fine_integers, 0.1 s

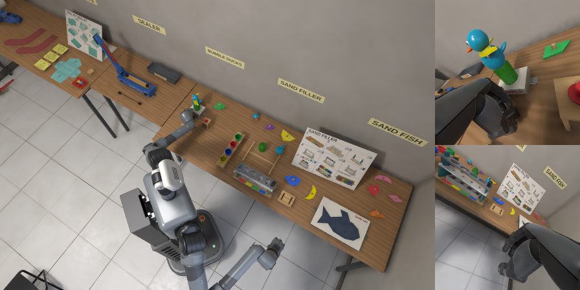R 434 -357 151, -1 0 -100, 92 39 -1, 22, tips 17 27 123, 25 66 125, 6 66 125, -13 40 67. L 363 689 31, 2 -1 -100, -33 -94 0, 27, tips 17 -24 123, 25 -67 125, 6 -68 125, -13 -40 66. Base. Camera 140 -463 1798, 15 44 -89, 91 -41 -5
43379,-35733,15091,-17384,-26115,90,2236,1661,2736,12347,2528,6641,12460,560,6602,12469,-1310,4025,6680,36258,68897,3072,30942,-5220,368,2682,1687,-2382,12333,2530,-6668,12492,560,-6760,12475,-1312,-4040,6640,0,0,0

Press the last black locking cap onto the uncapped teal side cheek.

43385,-35772,15072,-17382,-26112,86,2233,1663,2746,12347,2543,6645,12459,560,6608,12466,-1327,4023,6691,36283,68859,2792,30957,-5217,371,1886,1687,-2734,12333,2430,-6068,12493,560,-6262,12476,-1326,-4024,6588,0,0,-1
